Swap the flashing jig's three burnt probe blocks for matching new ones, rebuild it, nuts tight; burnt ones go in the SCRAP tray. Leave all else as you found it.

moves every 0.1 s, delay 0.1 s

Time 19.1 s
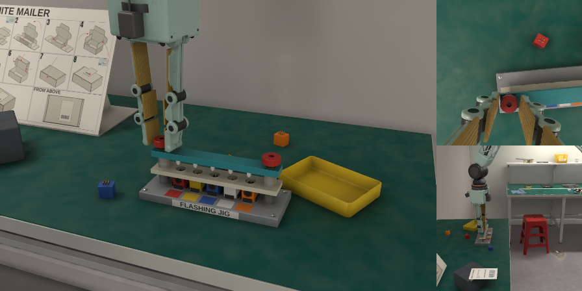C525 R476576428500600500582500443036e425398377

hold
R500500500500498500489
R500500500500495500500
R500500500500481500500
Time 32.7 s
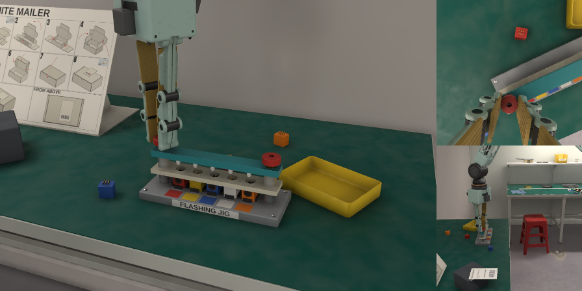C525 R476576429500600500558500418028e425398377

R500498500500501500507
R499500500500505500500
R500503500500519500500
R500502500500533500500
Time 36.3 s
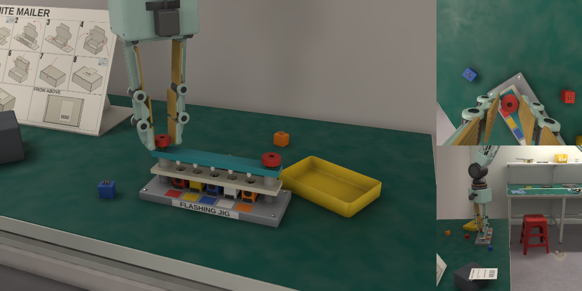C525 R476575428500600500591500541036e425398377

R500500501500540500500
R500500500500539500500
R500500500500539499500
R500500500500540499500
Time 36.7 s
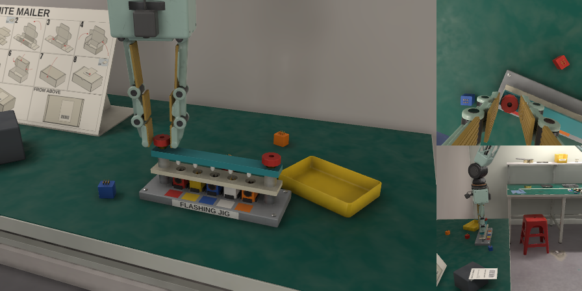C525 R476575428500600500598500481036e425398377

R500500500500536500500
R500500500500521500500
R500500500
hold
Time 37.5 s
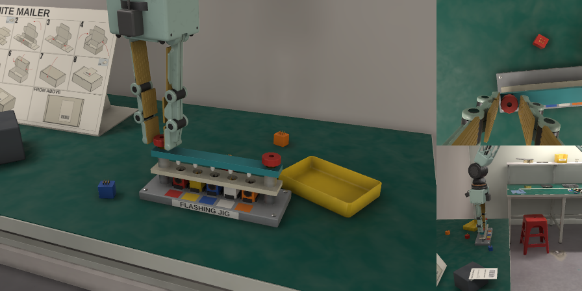C525 R476575429500600500583500444035e425398377

R500500500500467500500
R500500500500460500500
R500500500500460500500
R500500500500460500496
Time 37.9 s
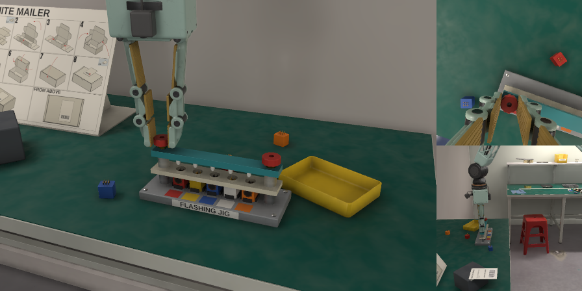C525 R476575429500600500600500491028e425397377

R500500500500460500500
R500500500500461500500
R500500500500461500500
R500500500500460500500
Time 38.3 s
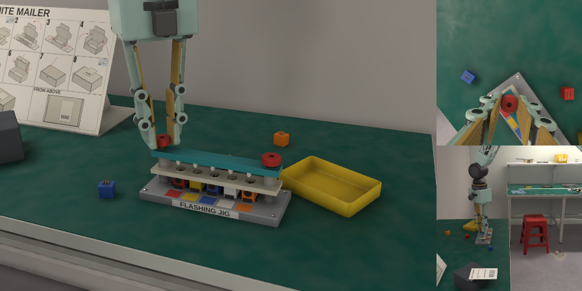C525 R476575429500600500587500549028e425397377

R500500500500460500500
R500500500500461500500
R500500500500461500500
R500500500500460500500
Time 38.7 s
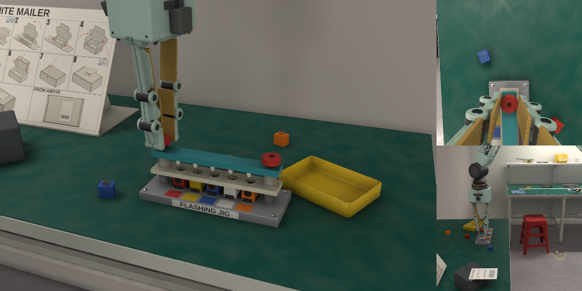C525 R476575429500600500544500590028e425397377

R500500500500460500500
R500500500499461500500
R500500500499461500500
R500500500500460500500
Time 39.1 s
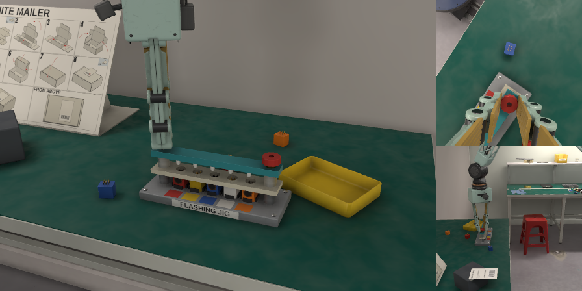C525 R476575429500600500485500599028e425397377

R500500500500460500500
R500500500500461500500
R500500500500461500500
R500500500500460500500
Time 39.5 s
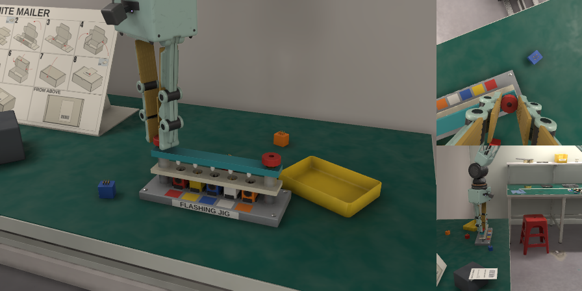C525 R476575429500600500426500567028e425397377

R500500500500460500500
R500500500500461500500
R500500500500461500500
R500500500500460500500
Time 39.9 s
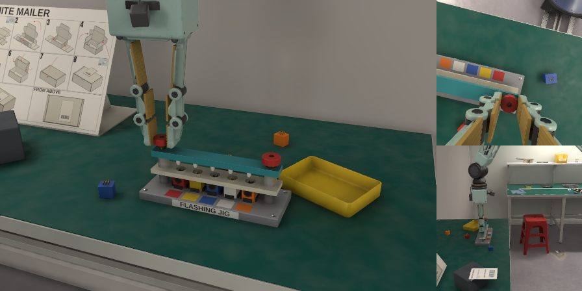C525 R476575429500600500402500520028e425397377

R500500500500460500500
R500500500500461500500
R500500500500461500500
R500500500500460500500
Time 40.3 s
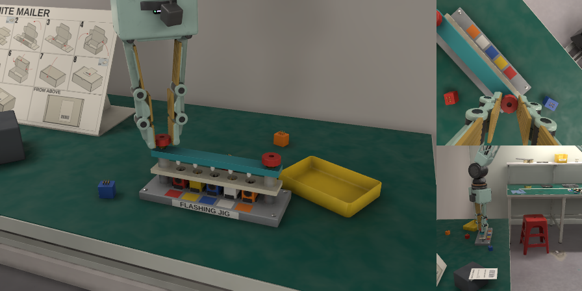C525 R476575429500600500408500461028e425397377

R500500500500460500500
R500500500500461500500
R500500500500461500500
R500499500500460500500
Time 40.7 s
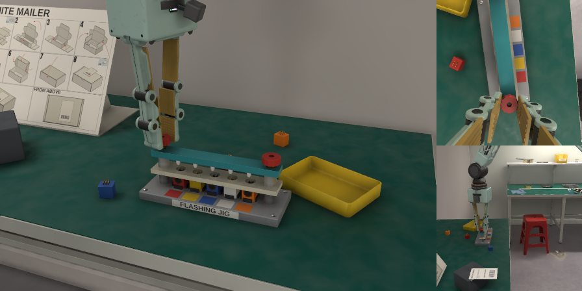C525 R476575429500600500447500415028e425397377

R500499500500460500500
R500499500500461500500
R500499500500461500500
R500498500500461500500
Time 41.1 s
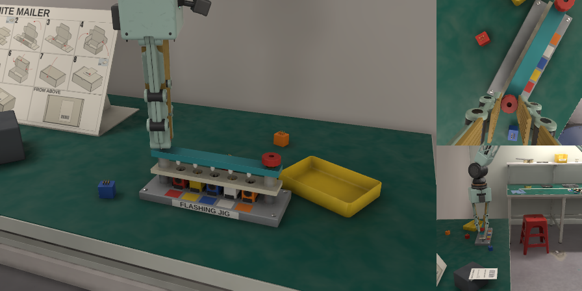C525 R476575429500600500505500400028e425397377

R500498500500460500500
R500499500500464500500
R500499500500479500500
hold
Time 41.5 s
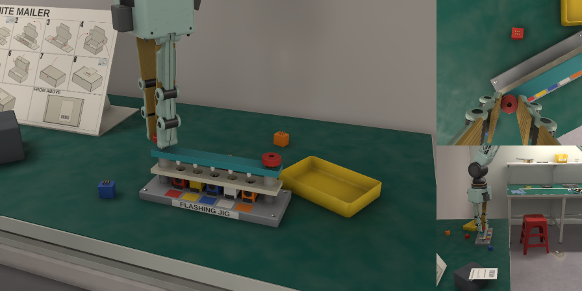C525 R476574429500600500557500418028e424397377

hold
R500500500500500500500
hold
R500499500
R500494500
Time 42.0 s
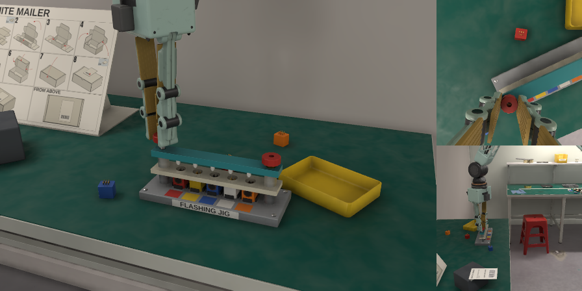C525 R476574429500600500558500419028e424397377

R500488500500504500500
R498484501500517500500
R494484503500531501500
R489490507500537501500
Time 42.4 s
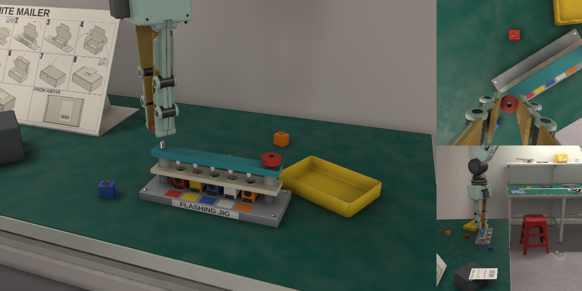C525 R475569429500600500543500410028e422394375

R485498510500537500500
R484507510499537500500
R485511509500537500500
R487513508500537500500
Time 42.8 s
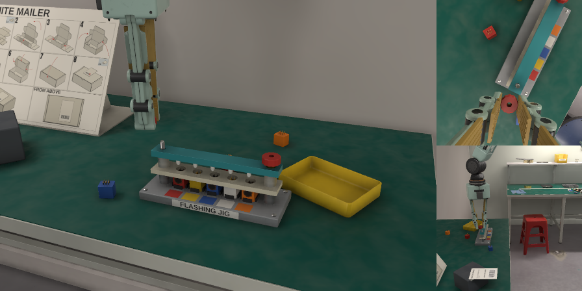C525 R469569433500600499486499401028e418393377

R487514507501537501500
R488516508501537501500
R490517507500537500500
R490517506500537500500
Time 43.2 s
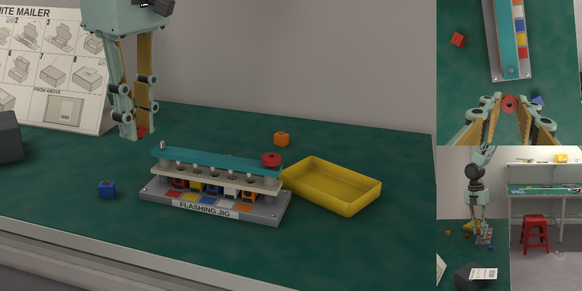C525 R463575436500600500435500424028e418396382

R491517506501537500500
R492518505501537500500
R493519504500537500500
R494519504500537500500
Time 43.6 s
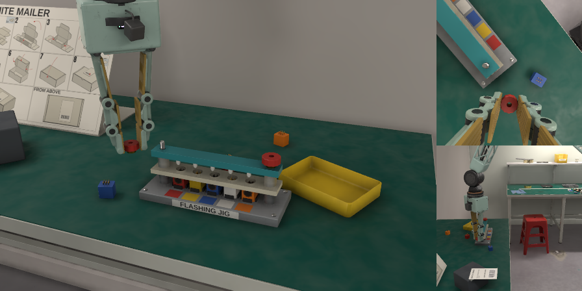C525 R460583439500600500404500471028e418400387

R495519503500537500500
R496521502500537500500
R498520501501534500500
R499517500501520500500
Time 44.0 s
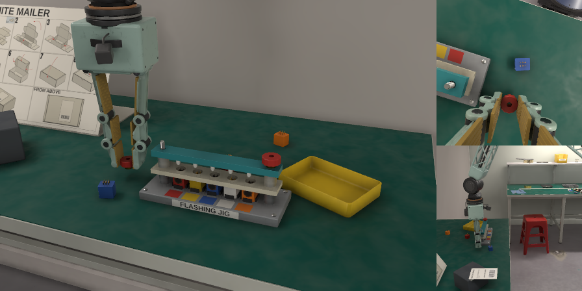C525 R458592440500600499404500527028e420406392

R500513500
R500507500
hold
hold
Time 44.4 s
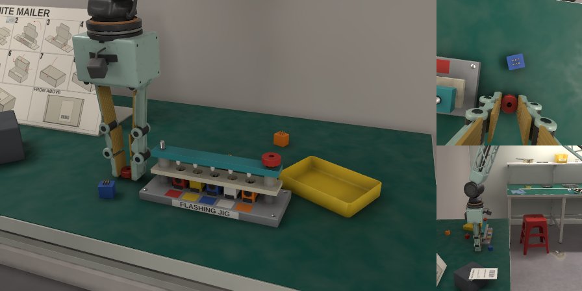C525 R458597440500600500407500537028e421410394

R500501500500500500518
hold
hold
hold
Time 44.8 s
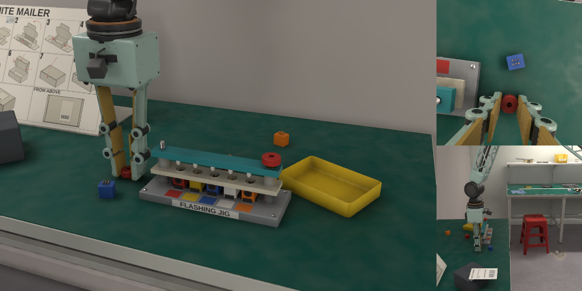C525 R458597440500600500407499537034e421410394

hold
hold
R500498500
R500493500
R500485500500504500500
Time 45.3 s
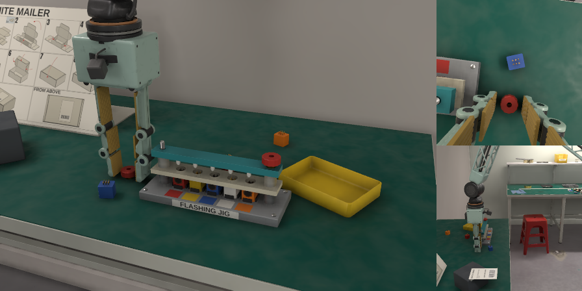C525 R458597440500600500407500537046e421410394

R501476499499517500500
R502469499499530500500
R504468499500535500500
R506468497500536500500
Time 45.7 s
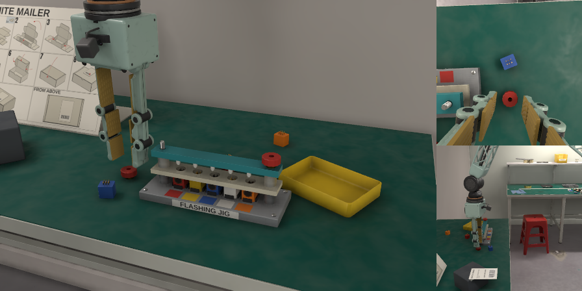C525 R458587440500600500419500558046e418403390

R508469496500536500500
R511470495499536501500
R515472493499535501500
R518474492500536500500
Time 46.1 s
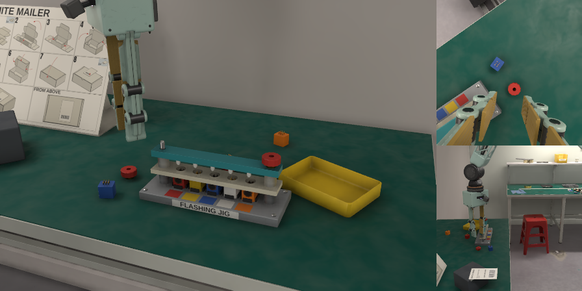C525 R461573438500600500462500592046e415395382

R521476491500536500500
R524480490499535500500
R526485489499535500500
R527488488500536500500
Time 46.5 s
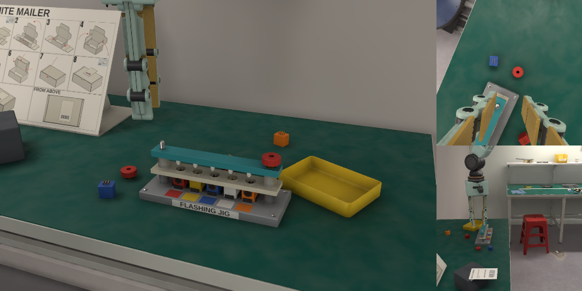C525 R471563434500600500515500599046e417390375

R529491486500536500500
R530494487500535500500
R530497487499535500500
R531499487499536499500
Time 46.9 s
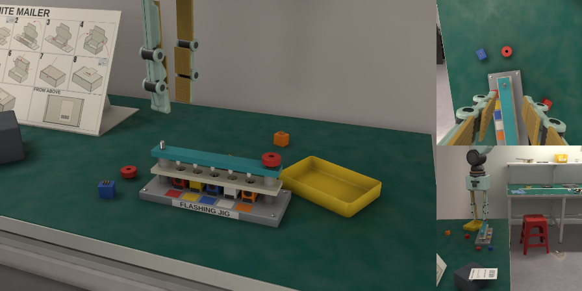C525 R483558428499600500565500576046e423391370

R530502486499536499500
R530503486500535499500
R530505487500535499500
R530507487500536499500
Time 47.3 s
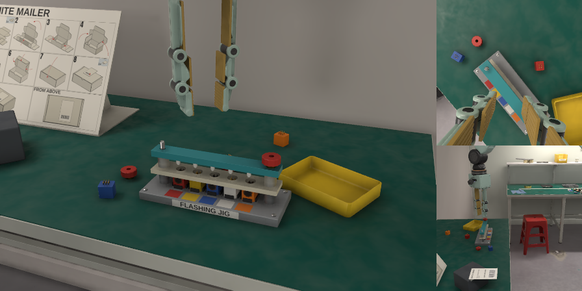C525 R496558422499600500595501531046e430394366

R529509487499536499500
R529510487499535498500
R528512487500535498500
R527514487500536499500
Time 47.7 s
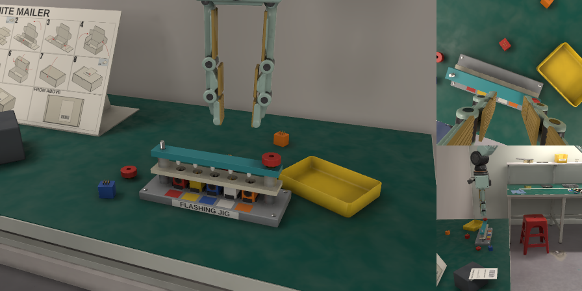C525 R509562416499600500597501477046e438399364

R525517489500536499500
R520522492500532498500
R511526495500519498500
R503524498
